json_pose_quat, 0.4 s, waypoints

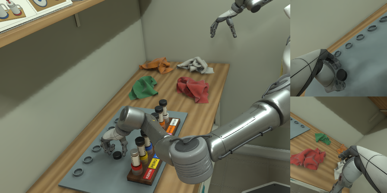R 471 -399 1102, 0 0 -100, 100 0 0, 104, tips 9 -10 133, 25 112 135, 7 113 135, -11 113 131. L 696 404 839, 0 0 -100, -99 -14 0, 48, tips 13 -18 134, 25 -83 136, 7 -83 135, -11 -44 71. Base. Camera 64 1085 1602, 48 -73 -49, -86 -49 -12
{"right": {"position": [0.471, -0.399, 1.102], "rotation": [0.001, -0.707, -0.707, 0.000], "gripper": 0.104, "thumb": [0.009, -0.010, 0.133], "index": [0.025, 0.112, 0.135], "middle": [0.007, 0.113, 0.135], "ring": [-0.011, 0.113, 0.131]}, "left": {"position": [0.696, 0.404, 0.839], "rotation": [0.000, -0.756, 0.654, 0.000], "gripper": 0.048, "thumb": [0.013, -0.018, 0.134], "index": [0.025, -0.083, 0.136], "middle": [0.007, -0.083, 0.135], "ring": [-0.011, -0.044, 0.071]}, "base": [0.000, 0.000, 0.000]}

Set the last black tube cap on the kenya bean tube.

{"left": {"position": [0.696, 0.405, 0.827], "gripper": 0.018, "thumb": [0.015, -0.030, 0.134], "index": [0.026, -0.072, 0.135], "middle": [0.007, -0.072, 0.135], "ring": [-0.011, -0.044, 0.070]}}
